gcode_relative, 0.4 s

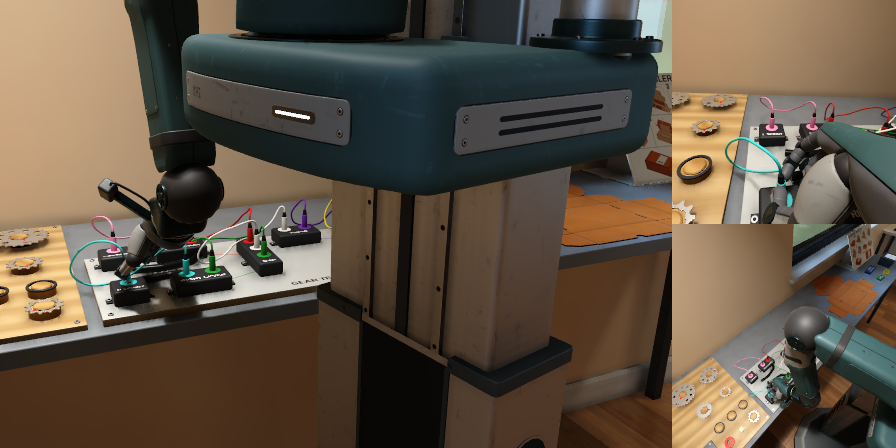R 66 -452 50, 43 -40 -81, -65 -76 2, 3, tips 18 34 107, 20 57 109, 6 46 63. Base. Camera 397 457 426, -59 -75 -31, -79 62 2

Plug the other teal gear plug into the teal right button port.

G91 G1 X-0.2 Y0.8 Z6.9 A6.2 B6.1 C6.9 S1.0
M100 (thumb) -0.8 4.9 -0.8
M100 (index) -0.2 -5.3 -1.2
M100 (middle) 0.0 -1.6 12.7
